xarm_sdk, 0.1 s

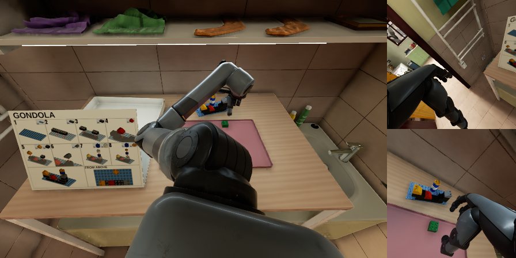R 65 -708 130, 0 -1 -100, -1 -100 1, 41, tips 17 7 117, 27 85 119, 6 44 75, -13 40 66. L 552 87 348, 0 0 -100, -100 0 0, 96, tips 17 13 122, 29 -106 123, 6 -107 125, -18 -107 121. Base. Head -75 45. Camera 72 -79 594, 19 -69 -70, -96 -27 0
right.set_servo_cartesian([65.4, -707.7, 130.3, 179.7, -0.3, -0.8])
right.set_gripper_position(361)
right.move_thumb(16.8, 7.3, 116.9)
right.move_index(27.2, 84.9, 118.8)
right.move_middle(5.6, 44.1, 74.6)
right.move_ring(-13.1, 40.0, 66.4)
left.set_servo_cartesian([552.0, 86.6, 348.4, 179.9, 0.0, -90.0])
left.set_gripper_position(850)
left.move_thumb(16.9, 12.7, 122.0)
left.move_index(29.1, -106.0, 123.5)
left.move_middle(5.6, -106.9, 124.6)
left.move_ring(-18.0, -107.0, 121.0)
base.move(0.0, 0.0, 0.0)
head.move(-74.6, 44.6)

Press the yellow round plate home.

right.set_servo_cartesian([10.1, -684.6, 129.3, 180.1, -0.1, 0.7])
right.set_gripper_position(362)
right.move_thumb(17.0, 7.5, 117.4)
right.move_index(27.2, 85.6, 118.1)
right.move_middle(5.6, 44.1, 74.7)
right.move_ring(-13.3, 40.0, 66.1)
left.set_servo_cartesian([551.6, 86.6, 348.5, 180.0, 0.0, -90.0])
